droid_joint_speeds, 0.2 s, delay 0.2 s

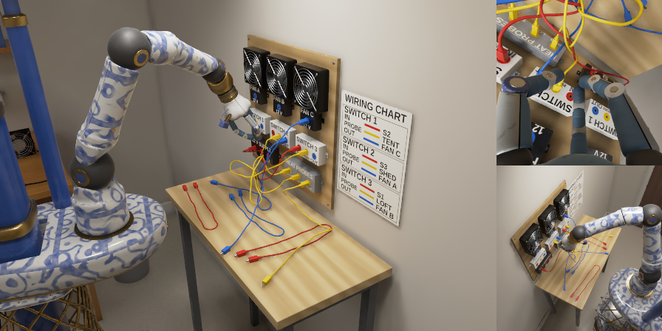R joints 32 23 66 110 -49 44 -48, 544 156 231, 46 2 -89, -26 96 -11, 17, tips 0 -32 146, 7 4 147, -9 5 146. Torso joints 508. Base. Camera 179 -1123 771, 23 87 -44, 96 -28 -4

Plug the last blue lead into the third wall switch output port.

[1.70, 0.03, 1.73, 0.66, 0.13, -0.25, -0.24, 0.88, 0.000, 0.000, 0.000, 0.000, 0.000, 0.000, 0.000, 0.000, 0.000, -0.003, 0.000, 0.000, 0.00]
